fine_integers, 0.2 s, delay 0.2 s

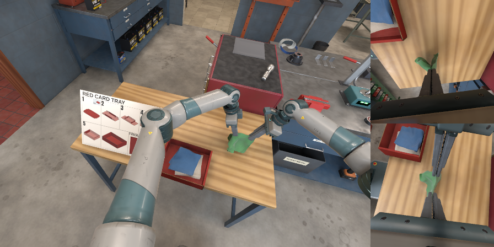R 762 -63 943, -1 33 -95, 100 5 0, 4. L 760 20 942, 2 -39 -92, 100 6 0, 2. Base. Camera 167 178 1650, 62 12 -78, 29 -95 8
76178,-6333,94258,-19857,-20937,-3372,365,75978,2046,94173,19421,20523,-3918,250,0,0,0

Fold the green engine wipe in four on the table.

74008,-6952,91255,-19988,-21354,-4196,545,73786,1481,91127,19291,20058,-3162,564,-10,-2,2
